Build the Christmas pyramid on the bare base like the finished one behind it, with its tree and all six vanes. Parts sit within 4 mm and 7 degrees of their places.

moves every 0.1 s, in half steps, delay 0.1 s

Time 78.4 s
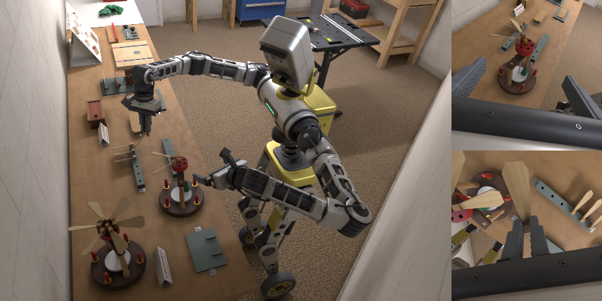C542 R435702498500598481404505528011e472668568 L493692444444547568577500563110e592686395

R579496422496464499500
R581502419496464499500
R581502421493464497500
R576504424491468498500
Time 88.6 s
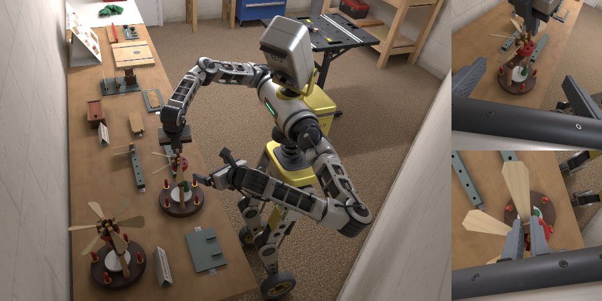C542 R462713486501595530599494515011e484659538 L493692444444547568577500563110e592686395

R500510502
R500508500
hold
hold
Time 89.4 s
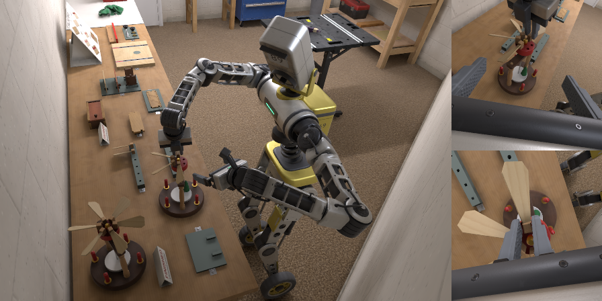C542 R462715486501595530599494515021e484660538 L493692444444547568577500563110e592686395

hold
R498492500
R498478498
R494464501500496500500
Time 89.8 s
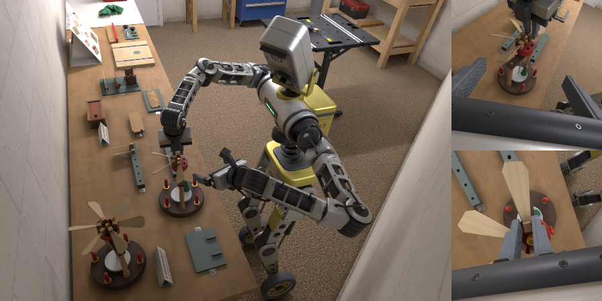C542 R462714486501595530599494515016e484659538 L493692444444547568577500563110e592686395

R488452509498492498500
R471456525495482497500
R446470546493466495500
R430486564491452494510
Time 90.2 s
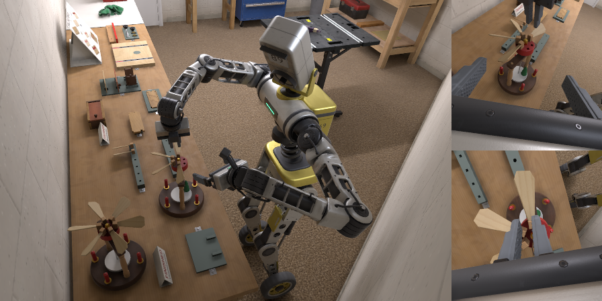C542 R459706488500596528597493522016e484656540 L493692444444547568577500563110e592686395

R420496574489444494500
R416506577489440496500
R418518577489438498500
R423532572491440498500
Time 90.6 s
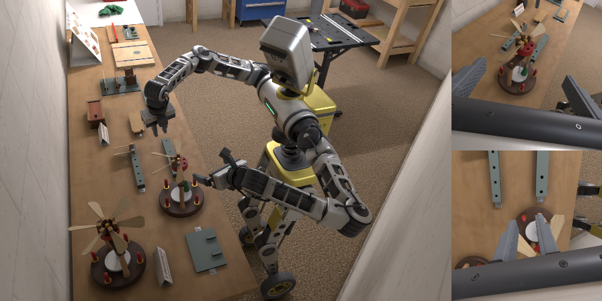C542 R440705505494598518577493563026e476656560 L493692444444547568577500563110e592686395

R430550566492440500500
R437566560494442501500
R441580558495442503500
R444586555495444503500
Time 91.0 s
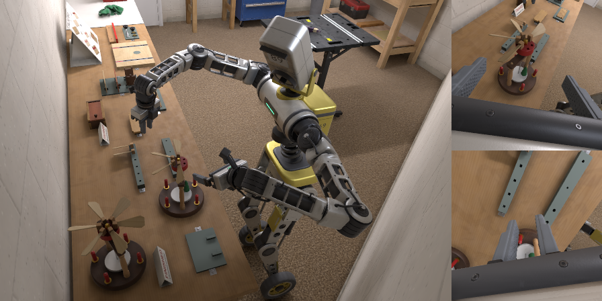C542 R425717518488599509543497590026e473664574 L493692444444547568577500563110e592686395

R444588553495444505500
R444588553497444507500
R444590553498444509500
R448588552498446509500
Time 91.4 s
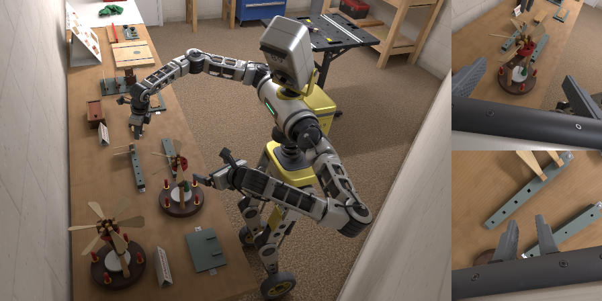C542 R415734528483599501508500600026e472673581 L493692444444547568577500563110e592686395

R451582547500450508500
R461574537500460508500
R474566524499474506500
R486556513501486504500
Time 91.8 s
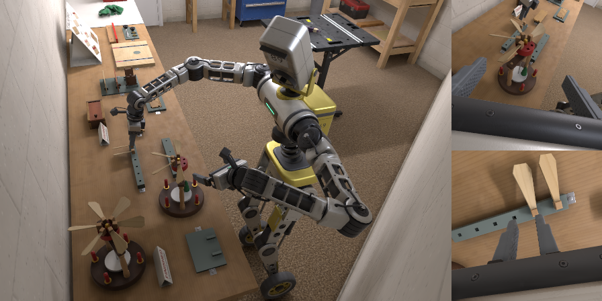C542 R404753539479597493471501596026e472686586 L493692444444547568577500563110e592686395

R495548503
R500538500
R500526500
R500514500
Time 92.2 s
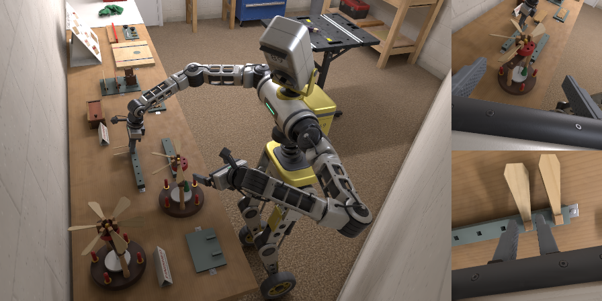C542 R402763540478597492467500594026e472690584 L493692444444547568577500563110e592686395

hold
hold
hold
R500498500498500500474
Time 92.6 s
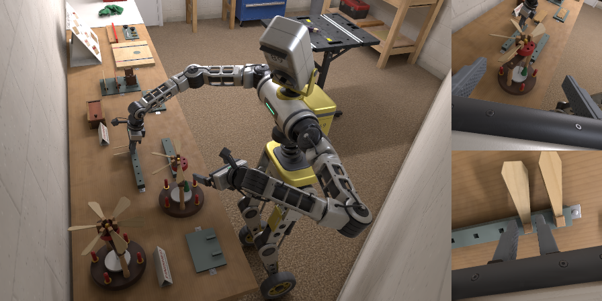C542 R402764540478597492467500594026e472691583 L493692444444547568577500563110e592686395

hold
R500500500500500500500
hold
R500494500
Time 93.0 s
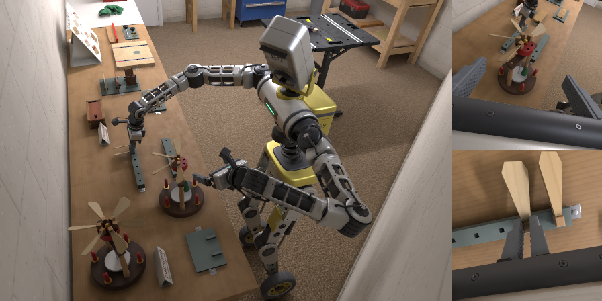C542 R402764540478597492467500594011e472691584 L493692444444547568577500563110e592686395

R500480500
R503458497502496500500
R510438492503486497500e500458508
R522422479505468495500e497452507
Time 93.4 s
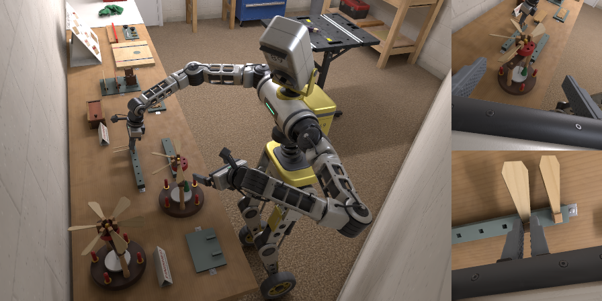C542 R403758539478597492465499594011e472688585 L493692444444547568577500563110e592686395

R537412463509448492500
R549406451512432489500
R556402445512424487500
R558402445510422488500
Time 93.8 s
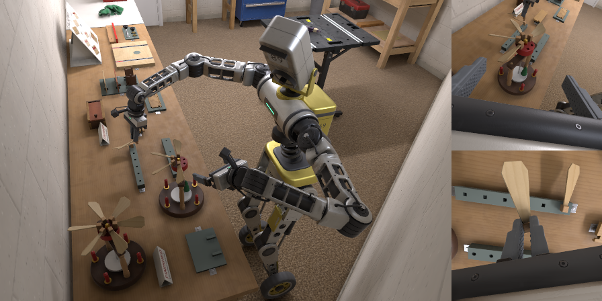C542 R413736530489599492425497566011e471676584 L493692444444547568577500563110e592686395

R556402445506422489500
R556404445501420487500
R556404445499420488500
R557412443497424488500
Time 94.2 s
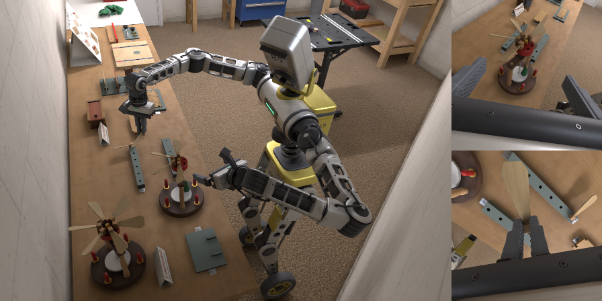C542 R425715518502600492401503513011e472667576 L493692444444547568577500563110e592686395

R561426440496426489500
R566446435494428489500
R571466430494432489500
R574482425492436491500
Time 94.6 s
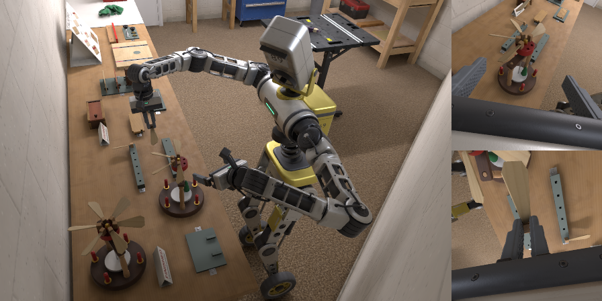C542 R438703507513599492406510466011e473663569 L493692444444547568577500563110e592686395

R577494422488440490500
R577500422488440490500
R577500420486440491500
R575502423486444491500
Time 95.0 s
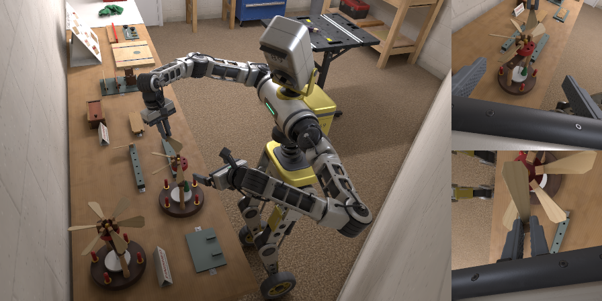C542 R455702490523597493432511428011e475664558 L493692444444547568577500563110e592686395

R571506430484448491500
R556516445486460493500
R536530466491476496500
R519536484496488499500
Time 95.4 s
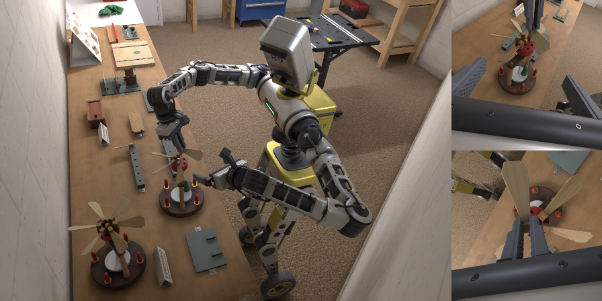C542 R468704477531595493461506408011e477666547 L493692444444547568577500563110e592686395

R509530496
R502518500
hold
hold
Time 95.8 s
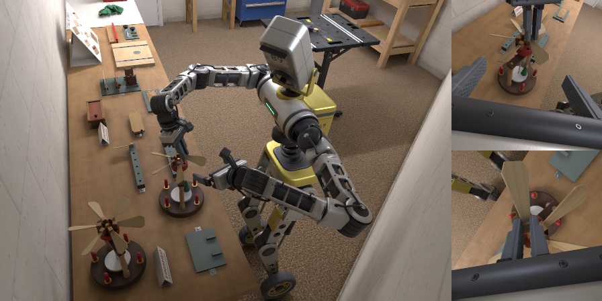C542 R470710476531595493464505407011e477670546 L493692444444547568577500563110e592686395

R500500500
hold
R500504500
R500508502
R500512502
R500510500e500496502
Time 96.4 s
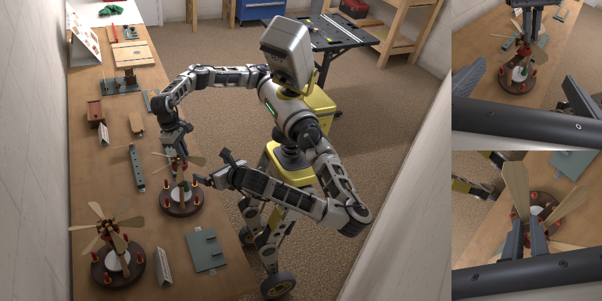C542 R470710476531595493464505407011e477670547 L493692444444547568577500563110e592686395

R500508500e500494502
R500508500e498502502
R500512500
R500514500
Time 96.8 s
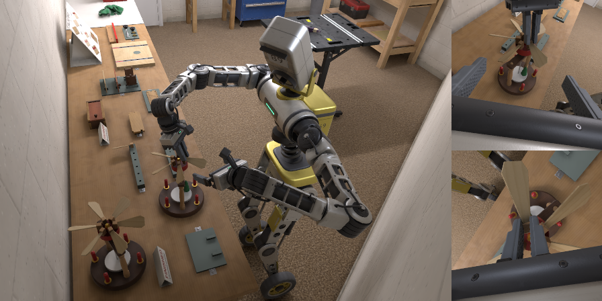C542 R470712476531595493464505407011e476670547 L493692444444547568577500563110e592686395

R500512502
R500510502
hold
hold
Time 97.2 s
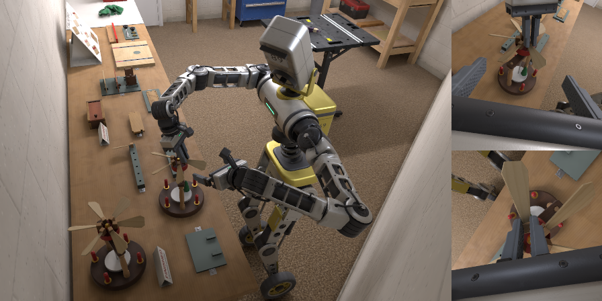C542 R470715476531595493464505407011e476672548 L493692444444547568577500563110e592686395

R502500500
hold
R500500500
hold
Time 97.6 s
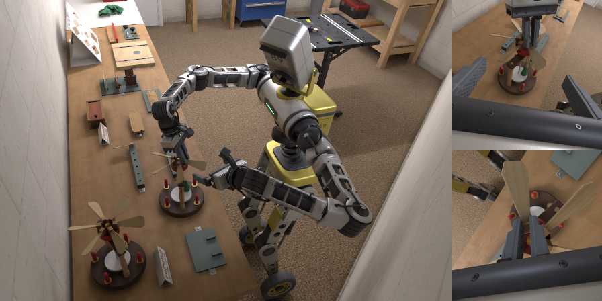C542 R471715476531595493464505407011e476672548 L493692444444547568577500563110e592686395

R500500500500500500510
R500500500500500500505
hold
hold
R500492500
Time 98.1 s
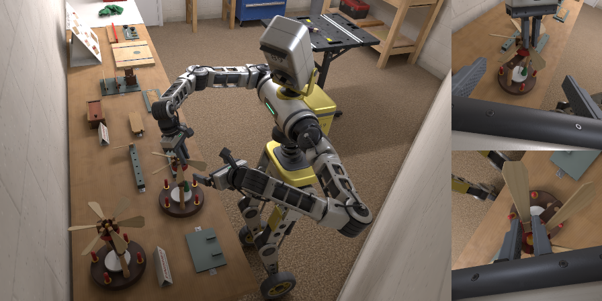C542 R470715476531595493464505407016e476672548 L493692444444547568577500563110e592686395

R500478498
R494464501500502500500
R486452509502508502500
R469454529507522505510
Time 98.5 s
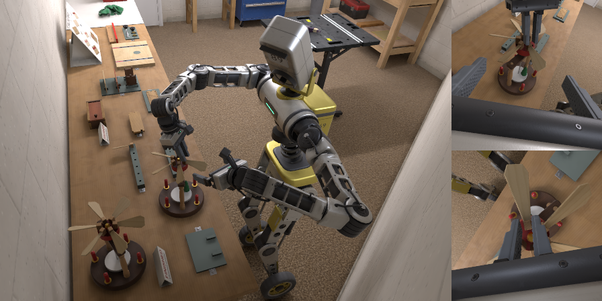C542 R470711476531595493463505407016e476670547 L493692444444547568577500563110e592686395

R448470554511540506500
R430488576516556507500
R420496587516564509500
R417502589517568511500
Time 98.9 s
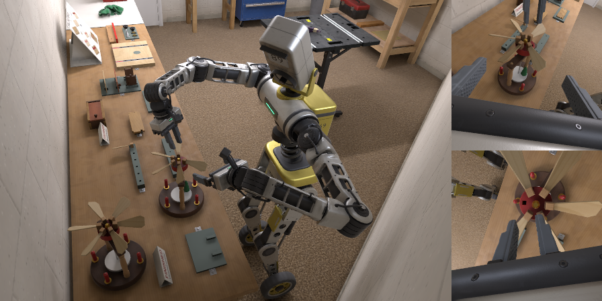C542 R460704486525596493439510421026e475665555 L493692444444547568577500563110e592686395

R417504589515570511500
R419512589512570510500
R422526586510570510500
R427544579508570510500
